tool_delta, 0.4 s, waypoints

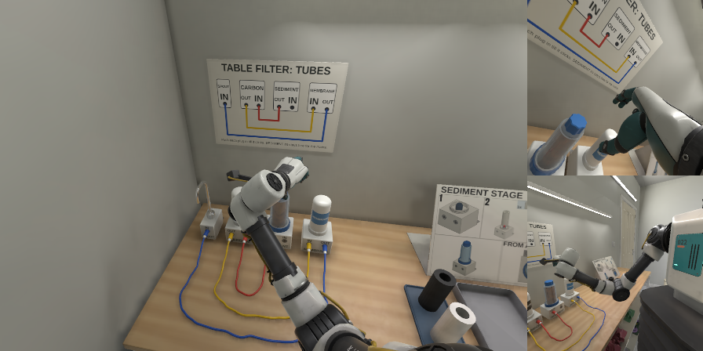R 82 420 604, 27 82 50, 40 -57 72, 80, tips 15 -1 124, 24 95 126, 6 94 125, -10 40 66, -22 39 59. Base. Head -36 33. Camera 725, 0 55 84, 100 0 0

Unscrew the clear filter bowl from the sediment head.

R504502505507496507490t500505500i500496500m500495500r500500499l501499501 B500500500
